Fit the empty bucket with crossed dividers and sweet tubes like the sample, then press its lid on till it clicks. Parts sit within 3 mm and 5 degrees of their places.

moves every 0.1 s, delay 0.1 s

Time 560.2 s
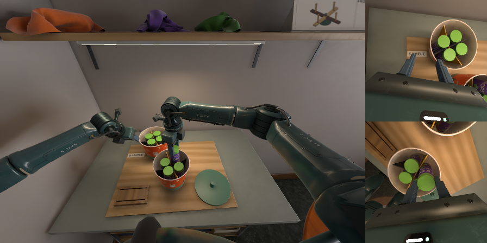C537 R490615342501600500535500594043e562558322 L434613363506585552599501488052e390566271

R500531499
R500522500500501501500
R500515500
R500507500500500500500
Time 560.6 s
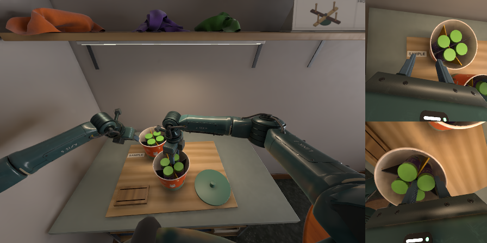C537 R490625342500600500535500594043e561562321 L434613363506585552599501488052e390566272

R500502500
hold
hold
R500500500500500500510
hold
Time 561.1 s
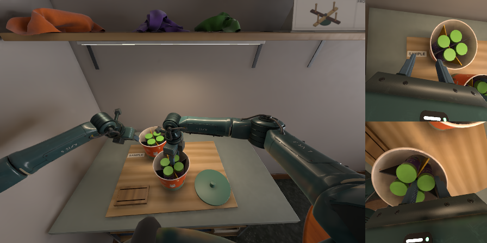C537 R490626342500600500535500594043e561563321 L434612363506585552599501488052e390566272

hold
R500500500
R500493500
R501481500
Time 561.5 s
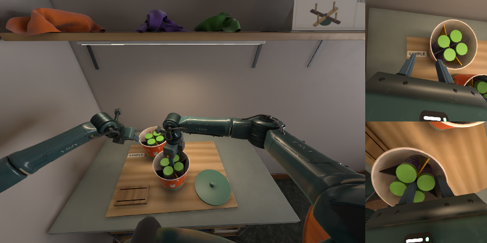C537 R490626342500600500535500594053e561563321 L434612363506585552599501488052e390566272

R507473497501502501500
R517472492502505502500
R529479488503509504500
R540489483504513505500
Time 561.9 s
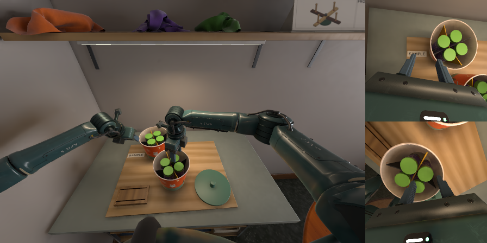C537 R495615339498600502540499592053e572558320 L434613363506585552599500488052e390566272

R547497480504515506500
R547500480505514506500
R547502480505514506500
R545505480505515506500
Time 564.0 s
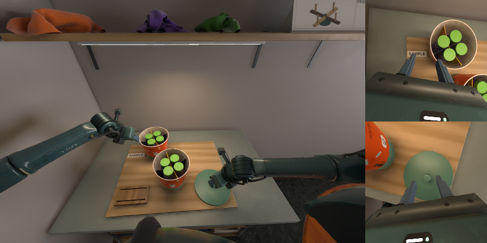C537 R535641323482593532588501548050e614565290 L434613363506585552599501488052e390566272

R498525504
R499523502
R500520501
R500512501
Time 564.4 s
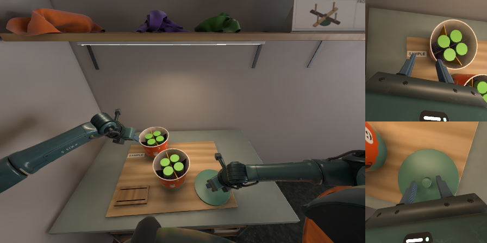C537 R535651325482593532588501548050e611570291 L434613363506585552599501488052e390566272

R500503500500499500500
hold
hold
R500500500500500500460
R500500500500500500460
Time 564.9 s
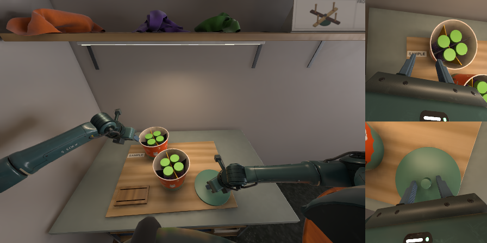C537 R535652325481593532587501549050e611570291 L434613363506585552599501488052e390566272

R500500500500500500460
R500500500500500500460
hold
hold
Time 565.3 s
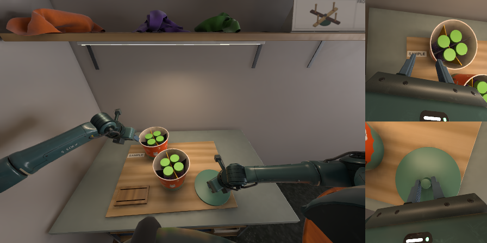C537 R535652325481593532587501549023e611570291 L434613363506585552599501488052e390566272

R500498500
R500487500
R500472500
R500458500
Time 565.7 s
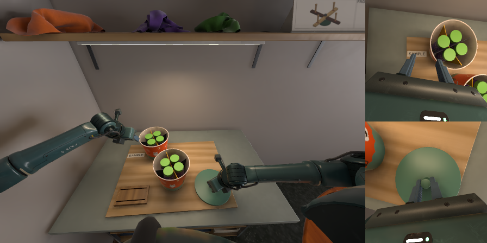C537 R535648324481593532587501549021e613567290 L434613363506585552599501488052e390566271

R500450500500499500500
R499445500500498500500
R497446500500498500500e505478501
R487451503500498499500
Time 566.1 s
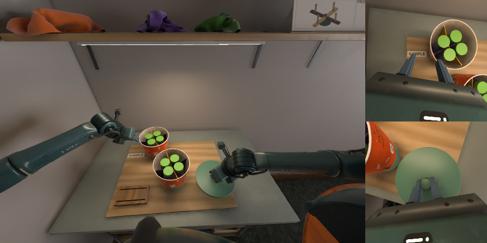C537 R534626325481593532586501550021e616558289 L434613363506585552599501488052e390566272

R475458505500498499500
R461474507500498500500
R451488510500498500500
R446497511500498500500e452513539
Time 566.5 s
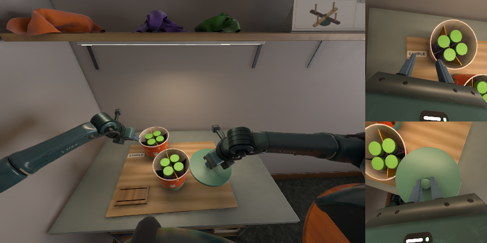C537 R522611327480593531585500553021e604560303 L434613363506585552599501488052e390566272

R445500510500498500500e449510535
R445501510500498501500e448508529
R447501510500498501500
R455501509
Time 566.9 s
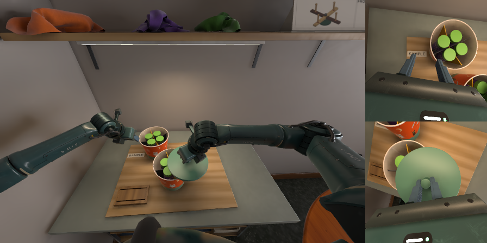C537 R501611331480593530583500555021e587563313 L434613363506585552599501488052e390566272

R466501506
R482503503
R495506501
R500505500
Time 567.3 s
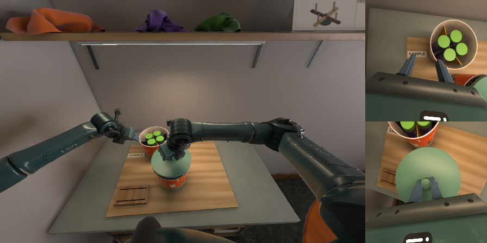C537 R486612334479593530583500556021e573565318 L434612363506585552599501488052e390566272

R500503500500499500500
hold
hold
hold
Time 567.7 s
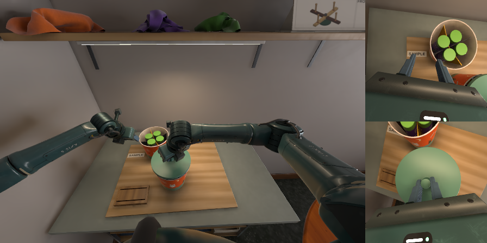C537 R486613334479593530582500557021e573565318 L434613363506585552599501488052e390566272

R501504500501500500500
R501509500
R500510499
R500510500
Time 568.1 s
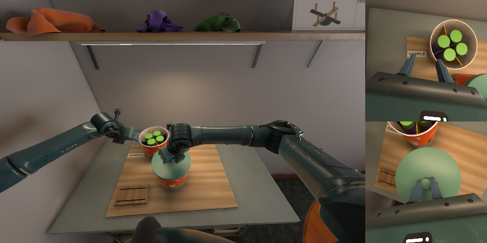C537 R486616334479593531582500557021e573567317 L434613363506585552599501488052e390566272

R500512500500500501500
R500515500
R500518499
R501523499
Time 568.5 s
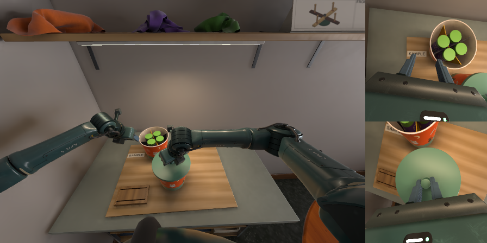C537 R486619335478592532582500557021e573568317 L433612363506585552599501488052e389566272

R501524499
R501522499
R501516499
R501509499
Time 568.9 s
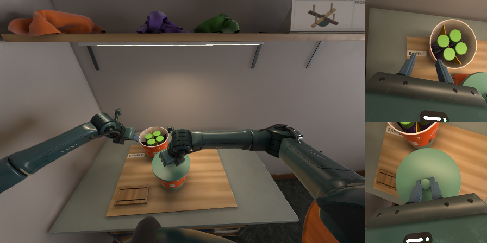C537 R486619335477591534582500557021e573569317 L433613363506585552599501488052e389566272

R501503499
R501496499
R500493499
R500490500
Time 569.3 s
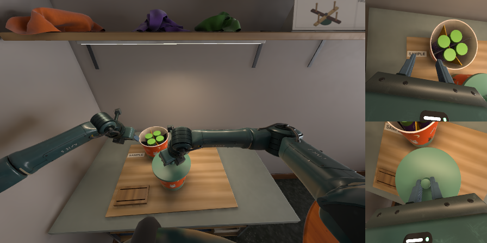C537 R486618334479593531582500557021e573568317 L434612363506585552599500488052e390566271

hold
hold
hold
R500502500
R500506500
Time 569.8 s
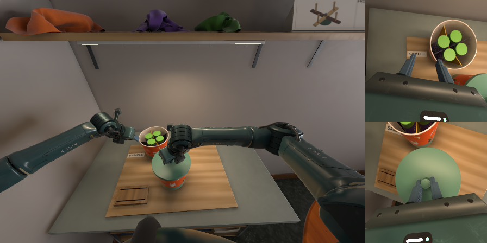C537 R486616334478593531582500557021e573568317 L434612363506585552599501488052e390566271

R500506500
R500503500
R500500500
hold
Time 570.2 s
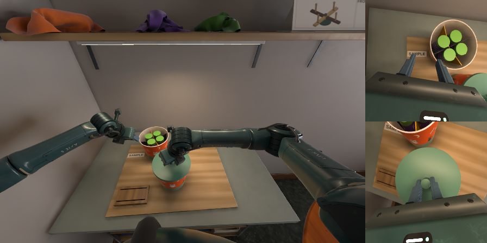C537 R486619334478593531582500557021e573568317 L434612363506585552599501488052e390566272

hold
R500501500500500500519
hold
hold
hold
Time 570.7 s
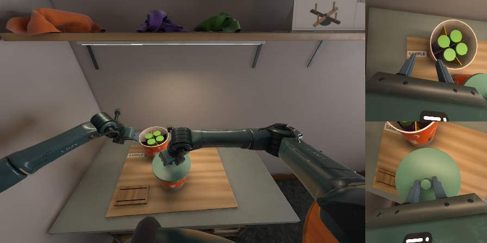C537 R486619334478593531582500557040e573568317 L434613363506585552599501488052e390566272

hold
hold
R500494500
R500484500
R500474500e499484505
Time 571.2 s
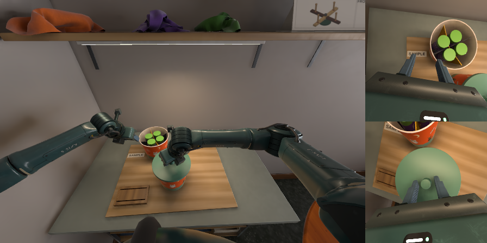C537 R486617334478593531582500557040e573567317 L434613363506585552599501488052e390566272

R501467499
R509467495
R521475488
R531482483
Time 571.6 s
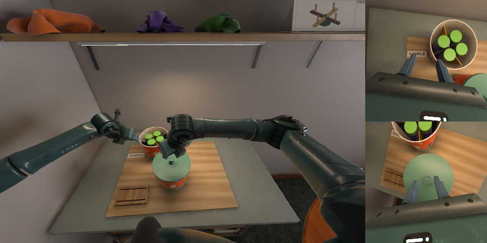C537 R489604332478593531582500557040e577561318 L434613363506585552599500488052e390566271

R536488480
R534492481
R528495484
R518499489
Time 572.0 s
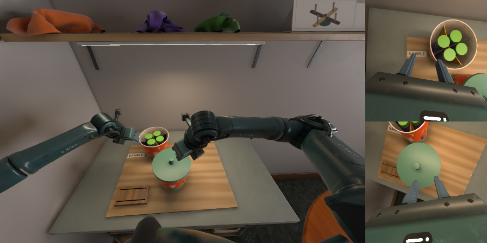C537 R502599325478592531582500557040e588559314 L434613363506585552599500488052e390566272

R507503496
R501505500
R500504500
R500502500
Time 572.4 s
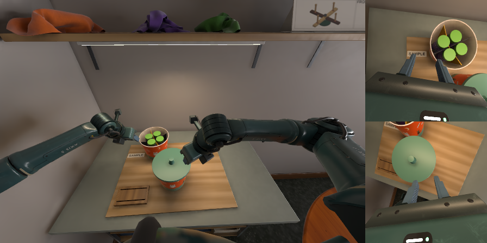C537 R507600322478593531582500557040e593559311 L434613363506585552599500488052e390566271

R500501500
hold
hold
hold
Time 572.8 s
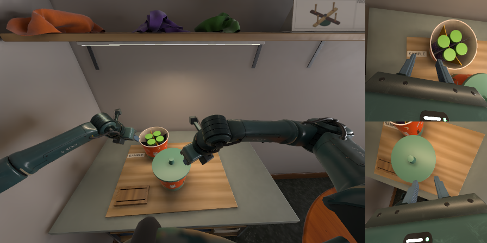C537 R507600322478593531582500557040e593559311 L434613363506585552599501488052e390566272

hold
hold
hold
hold
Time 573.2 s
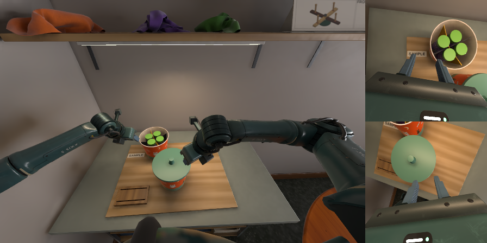C537 R507600322478593531582500557040e593559311 L434613363506585552599501488052e390566272

done
